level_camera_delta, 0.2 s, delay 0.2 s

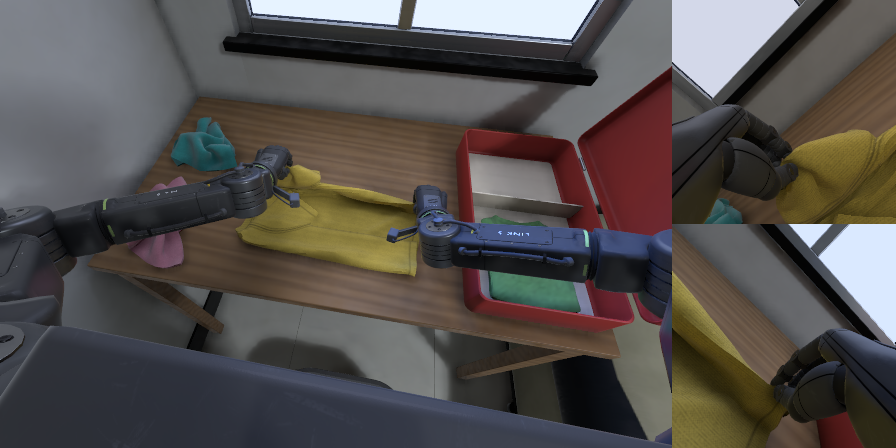R 191 567 402, 8 91 41, 12 -42 90, 0, tips 13 43 100, 18 51 106, 2 48 105, -11 43 103, -23 44 92. L -116 519 467, 7 91 42, -15 42 -89, 0, tips 14 -40 102, 18 -50 105, 4 -46 104, -11 -44 102, -23 -45 92. Base. Head 10 58. Camera 611, 0 85 53, 100 0 0

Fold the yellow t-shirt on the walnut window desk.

R497507484506498498500t505526482i499477490m502489495r500499500l500500500 L494524458506501499500t501486493i499513495m500503499l500500500 B500500500 E499500
